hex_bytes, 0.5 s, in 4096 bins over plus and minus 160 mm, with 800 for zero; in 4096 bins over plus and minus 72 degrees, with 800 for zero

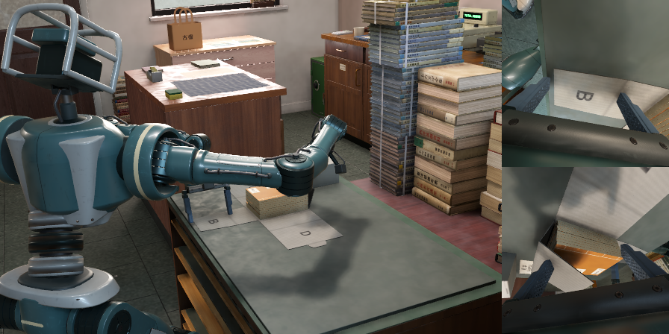R 100 624 1554, -48 85 22, -45 -3 -89, 110. L -157 701 1546, 12 95 -30, 93 0 37, 110. Base. Camera 726, -2 34 94, 100 5 0

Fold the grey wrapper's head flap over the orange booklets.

88E8B48807EE8CB561000800800800800800800000800800800
